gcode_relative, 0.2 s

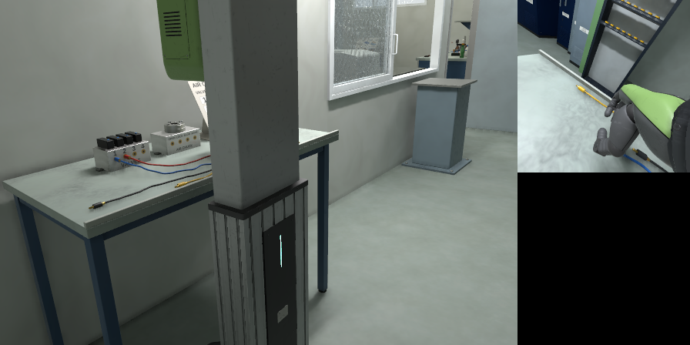R 382 -583 943, -2 -17 -99, -99 -13 4, 14, tips 17 26 106, 17 67 108, 6 44 74, -10 40 66. Base. Camera -737 755 1343, 60 -73 -32, -78 -63 -4

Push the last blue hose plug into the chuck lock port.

G91 G1 X0.0 Y0.1 Z0.5 A0.0 B0.0 C0.0 S14.4
